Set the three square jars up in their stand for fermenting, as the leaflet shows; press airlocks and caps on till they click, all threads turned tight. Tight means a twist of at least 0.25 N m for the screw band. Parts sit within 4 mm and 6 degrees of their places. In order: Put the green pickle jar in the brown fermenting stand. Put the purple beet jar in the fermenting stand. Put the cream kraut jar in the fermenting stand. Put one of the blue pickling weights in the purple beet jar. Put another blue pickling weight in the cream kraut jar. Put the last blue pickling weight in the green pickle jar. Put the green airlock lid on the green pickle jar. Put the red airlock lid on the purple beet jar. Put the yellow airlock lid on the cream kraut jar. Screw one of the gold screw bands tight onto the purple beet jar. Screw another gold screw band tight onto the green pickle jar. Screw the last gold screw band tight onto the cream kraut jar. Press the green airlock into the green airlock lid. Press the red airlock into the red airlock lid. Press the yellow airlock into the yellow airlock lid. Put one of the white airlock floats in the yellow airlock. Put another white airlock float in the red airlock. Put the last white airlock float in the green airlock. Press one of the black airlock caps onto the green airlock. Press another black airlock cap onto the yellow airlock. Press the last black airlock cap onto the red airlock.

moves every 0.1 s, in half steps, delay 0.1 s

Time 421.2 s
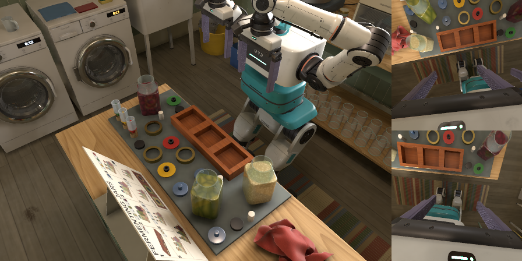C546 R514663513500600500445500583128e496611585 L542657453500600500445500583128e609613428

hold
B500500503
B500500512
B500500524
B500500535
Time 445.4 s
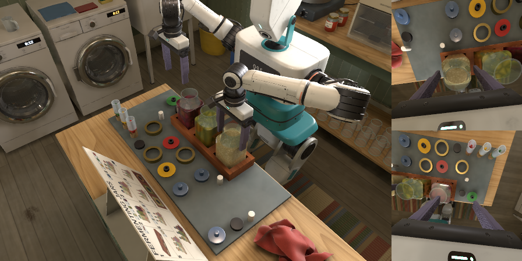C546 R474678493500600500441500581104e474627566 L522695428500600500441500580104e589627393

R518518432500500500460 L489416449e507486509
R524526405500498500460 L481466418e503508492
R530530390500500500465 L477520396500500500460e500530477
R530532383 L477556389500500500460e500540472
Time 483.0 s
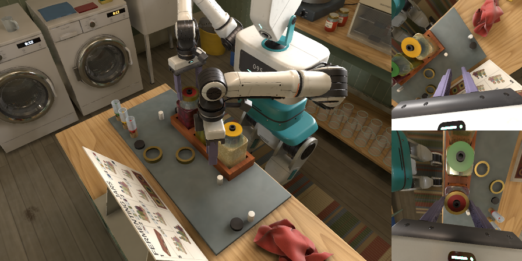C546 R486691479500600500415500447074e487612553 L504678390500600500511500401032e577622401

hold
hold
hold
hold
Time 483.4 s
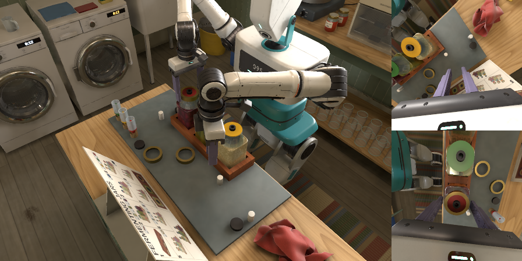C546 R486692479500600500415500447086e487612553 L504678390500600500511500401032e577623401

R500498500499494502500
R500498500499468502500
R500500500500438500500
R500500500500414500500
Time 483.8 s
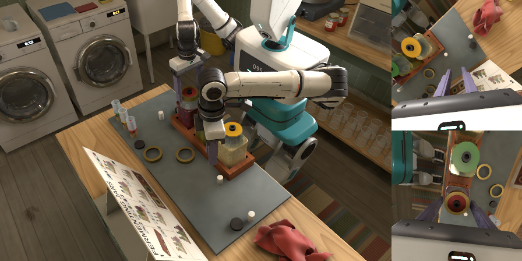C546 R486692479499600500431500428086e484614554 L504678390500600500511500401032e577622401

R500500500500400500500
R500500500500394500500
R500500500500394500500
R500500500500394500500
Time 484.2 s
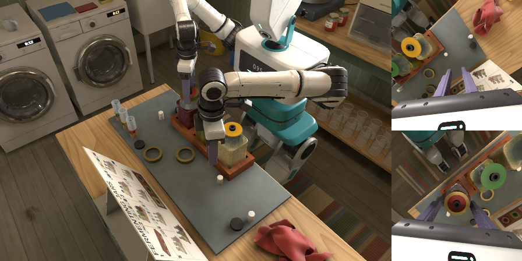C546 R486692479500600500492500400086e479619554 L504678390500600500511500401032e577622401

R500502500502394501500e478524496
R500502500502392501500
R500500500500392500500
R498500499500394500500e482526498
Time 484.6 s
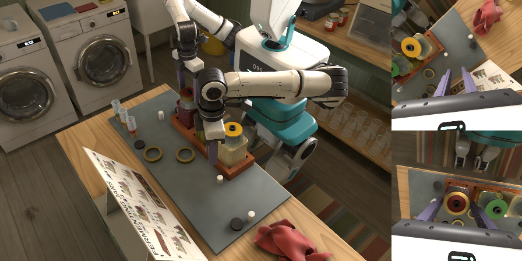C546 R486692479500600500568501427086e473625553 L504678390500600500511500401032e577622401

R500500500500396500500
R500500500500406500500
R500500500500424500493
R500500500500458500500
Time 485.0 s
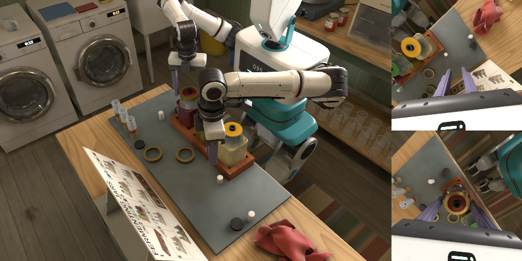C546 R486692479500600500600500492086e469631552 L504678390500600500511500401032e577622401

R500500500500486500500
R500500500500498500493
hold
R500500500500502500493
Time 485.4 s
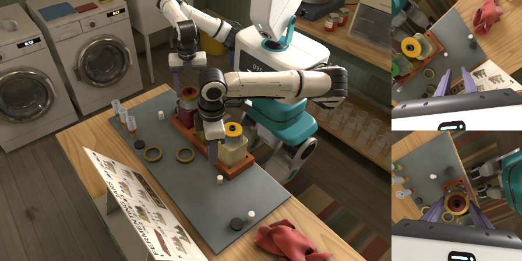C546 R486692479500600500600500505075e468633552 L504678390500600500511500401032e577622401

hold
hold
R500502500500506500500
R500502500500532500500e508488503
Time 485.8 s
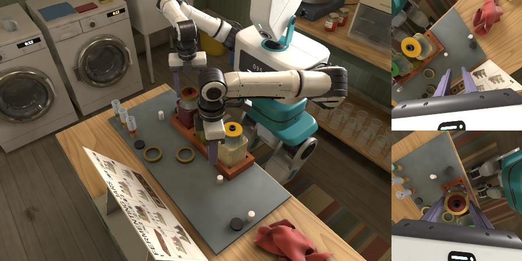C546 R486692479499600500600501502074e468633552 L504678390500600500511500401032e577622401

R500502500500562500500
R500502500500586500500
R500502500500600500500e518474504
R500502500500606500500
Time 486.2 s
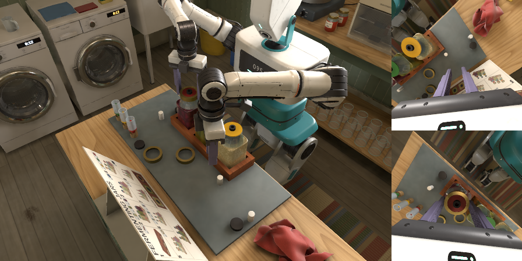C546 R486692479499600500589501453074e470630552 L504678390500600500511500401032e577622401

R500502500500608500500
R500502500498606499500e523472506
R500502500498606499500
R500502500498608499500
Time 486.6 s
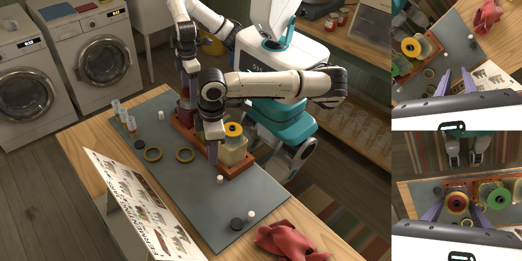C546 R486692479500600500527500404074e475623553 L504678390500600500511500401032e577622401

R500502500498608499500
R500500500498606499500e532468501
R500500500498604499500
R500500500499594502500
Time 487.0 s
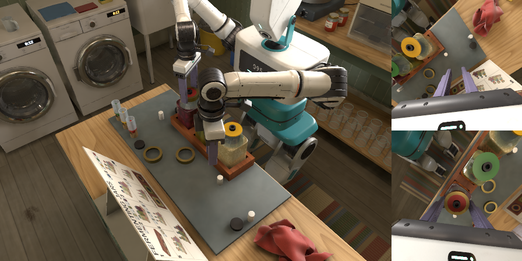C546 R486692479500600500440500420075e482615554 L504678390500600500511500401032e577622401

R500500500499578502504
R500500500500548500500
hold
hold
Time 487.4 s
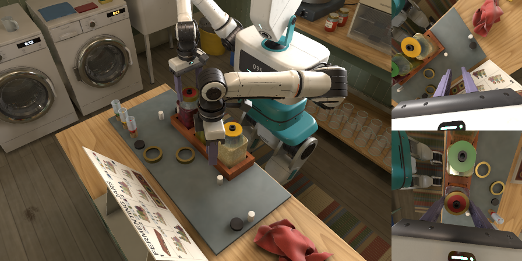C546 R486692479500600500416500445074e486613553 L504678390500600500511500401032e577622401

hold
hold
hold
R499500502500504500514
hold
